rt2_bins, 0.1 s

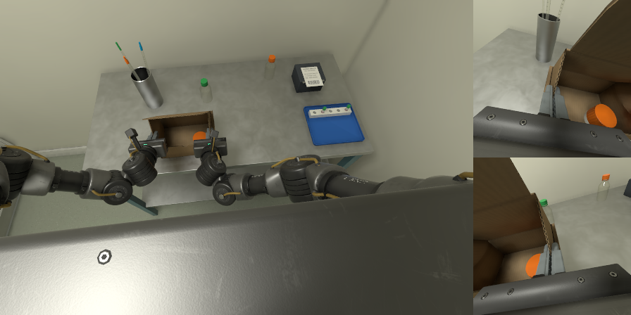R 556 41 113, 92 -1 -39, -1 -100 -1, 2. L 556 243 127, 87 1 -50, 1 -100 1, 2. Base. Camera 111 -7 818, 42 -5 -91, -11 -99 0

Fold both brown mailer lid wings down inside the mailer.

0 128 128 128 128 128 128 255 128 128 128 128 127 128 213 128 128 128
